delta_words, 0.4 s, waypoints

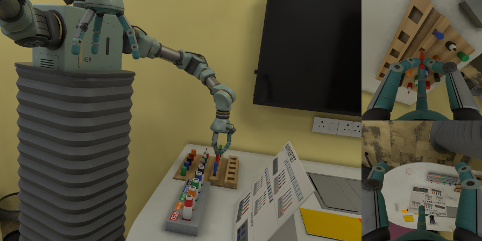R -191 17 795, 0 100 0, 52 0 85, 142, tips 0 -82 147, 71 41 147, -71 41 147. L 204 414 1336, 0 100 0, -58 0 -81, 8, tips 0 13 146, 10 -6 147, -11 -6 146. Base. Camera 534, 2 21 98, 100 -9 0

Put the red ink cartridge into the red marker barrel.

R right 0 L left 18 up 67 near 59 tipaway 0 close 8t500491495i487508492m513508492 B500500500
